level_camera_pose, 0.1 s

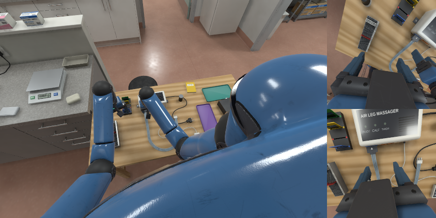R -92 765 461, -4 98 19, 97 -1 26, 66. L -251 671 367, 0 100 0, 84 0 54, 94. Camera 891, 0 85 52, 100 0 0
R477691365496598519597499526066 L437668342500600500584500554094

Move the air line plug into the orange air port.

R470695365495598520598500522066
